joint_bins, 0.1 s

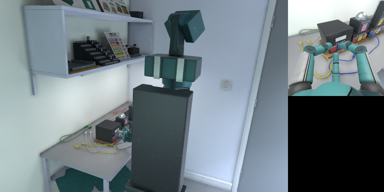R joints -42 5 74 109 -56 13, 374 444 967, 47 85 -23, 68 -52 -52, 26, tips 0 -22 153, 19 11 153, -18 11 152. Torso joints 772. Base. Camera -815 -219 1671, 88 37 -30, 40 -92 4

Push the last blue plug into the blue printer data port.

128 130 126 135 135 136 45 128 128 128 128 128 128 128 128 128 128 128 128 128
